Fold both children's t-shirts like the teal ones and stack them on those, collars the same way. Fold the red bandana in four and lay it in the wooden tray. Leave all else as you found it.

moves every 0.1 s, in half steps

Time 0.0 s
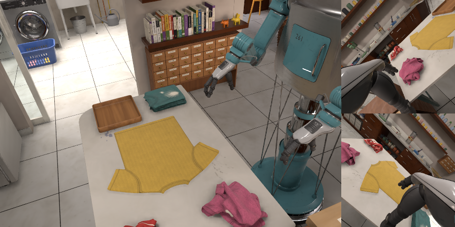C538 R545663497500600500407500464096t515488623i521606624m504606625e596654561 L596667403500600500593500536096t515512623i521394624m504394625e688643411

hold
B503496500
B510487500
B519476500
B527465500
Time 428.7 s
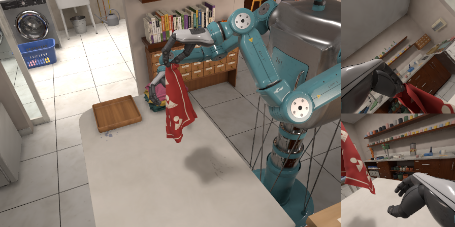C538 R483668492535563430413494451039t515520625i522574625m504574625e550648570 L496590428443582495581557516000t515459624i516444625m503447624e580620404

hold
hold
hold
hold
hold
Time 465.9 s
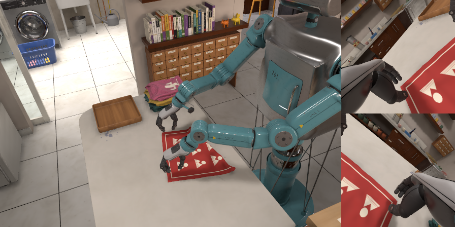C538 R484713495500600500401500489031t515524624i521570625m504570625e557676551 L491713432500600501599500511031t515476624i521430625m504430625e587664422

R500526500e510558482 L500526500e501556504
Re508538483 L500508500e499534506
L500500500
hold
hold
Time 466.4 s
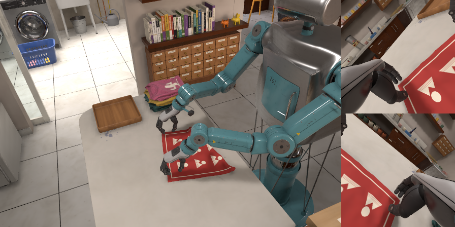C538 R484716495500600500401500489031t515524624i521570625m504570625e558684548 L491716432500600500599500511031t515476624i521430625m504430625e587672423

L500502500
hold
R500508500 L500508500
R500518500 L499520498
R498526501 L497526499498502501500e498496494
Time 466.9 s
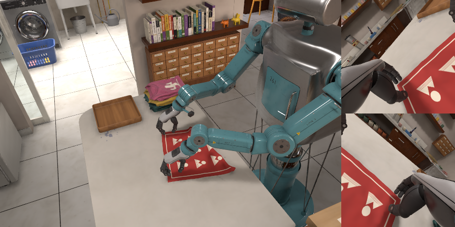C538 R484718495500600500401500489031t515524624i521570625m504570625e559684548 L491718432500600500599500511031t515476624i521430625m504430625e586672423

R498528501 L496528501e497494492
R499522498501500502500 L497520499e497496495
L499510498
hold
L500500500
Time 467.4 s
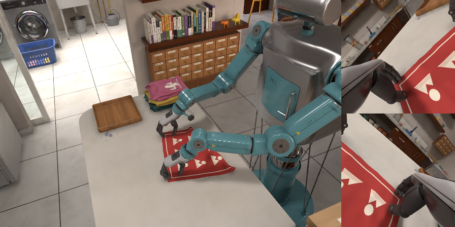C538 R483722495500600500401500489031t515524624i521570625m504570625e560684548 L490722432500600500599500510031t515476624i521430625m504430625e586671422

hold
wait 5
R498502501 L500504500
R498504501 L500506500
R500506500 L500508500
R500508500 L500508500
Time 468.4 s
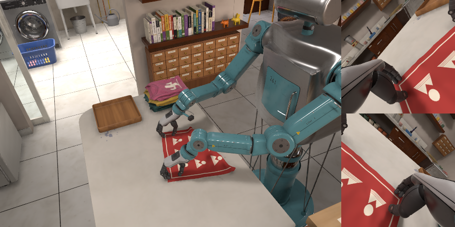C538 R483722495499600500401499489031t515524624i521570625m504570625e560684548 L490722432499600500599501510031t515476624i521430625m504430625e586671422

R500510500
Rt500500501 Li500500501m500500501
Rt500503500i500499500
Rt501507499i500497500m500498500
Rt501508498i500496499 L502510499t501500500i501499500
Rt501506499
Rt500501500i500499500 Li501498500
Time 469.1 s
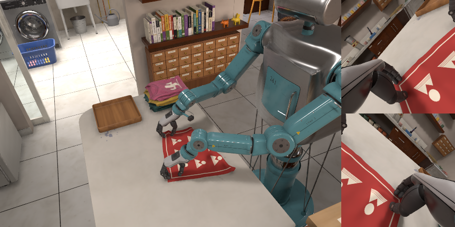C538 R483722495499600500401499489022t516530623i521566624m504568625e560684548 L490722432499600500599501510031t515477624i521431625m504431625e586671423

Rt499498501i500501501
Rt499497501
Rt500501500i500499500m500499500 Lt501499500i500501500m500501500
Rt500503500i500498500m500498500 Lt501492499i499505499m500503499
R503508501t500502500 Lt501486497i499509498m500505498
Rt500501500 Lt501484496i499510497m500506498
R503510501t500504499i500497499m500498500 Lt502482495i500511497m500507499
